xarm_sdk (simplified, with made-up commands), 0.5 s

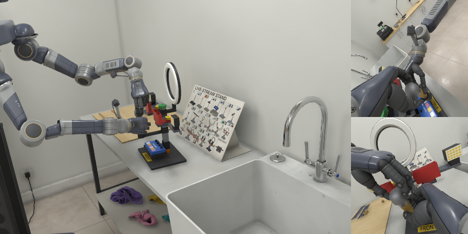R 610 33 202, -6 90 -42, 100 6 0, 18, tips 14 29 124, 19 62 126, 4 62 125, -12 57 121, -27 58 109. L 610 38 261, 1 0 -100, -24 97 0, 37, tips 16 -20 124, 24 -73 126, 6 -72 125, -10 -41 58, -22 -39 52. Base. Camera 806 -1560 828, -2 93 -36, 100 -1 -8
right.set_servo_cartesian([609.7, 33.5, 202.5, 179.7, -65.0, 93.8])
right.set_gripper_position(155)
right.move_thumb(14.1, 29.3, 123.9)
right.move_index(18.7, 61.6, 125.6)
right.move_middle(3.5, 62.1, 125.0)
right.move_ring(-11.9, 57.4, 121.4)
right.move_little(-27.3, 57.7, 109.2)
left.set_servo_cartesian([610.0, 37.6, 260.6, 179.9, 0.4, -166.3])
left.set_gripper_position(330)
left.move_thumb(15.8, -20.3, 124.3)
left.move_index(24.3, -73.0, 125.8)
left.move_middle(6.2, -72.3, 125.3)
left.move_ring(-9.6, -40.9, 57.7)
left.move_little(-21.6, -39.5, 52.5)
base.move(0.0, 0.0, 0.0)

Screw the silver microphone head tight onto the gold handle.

right.set_servo_cartesian([609.5, 33.0, 201.8, 180.0, -65.1, 93.6])
right.set_gripper_position(24)
right.move_thumb(17.0, 62.1, 110.0)
right.move_index(19.7, 39.1, 116.4)
right.move_middle(4.2, 53.5, 121.2)
right.move_ring(-11.9, 54.4, 120.1)
right.move_little(-27.1, 58.4, 109.2)
left.set_servo_cartesian([609.2, 37.5, 261.0, 180.0, 0.1, -166.6])
left.set_gripper_position(417)
left.move_thumb(15.4, -16.2, 124.4)
left.move_index(23.4, -77.7, 125.8)
left.move_middle(6.2, -77.8, 125.4)
left.move_ring(-9.6, -41.0, 60.8)
left.move_little(-20.7, -38.3, 56.8)
base.move(0.0, 0.1, 0.0)
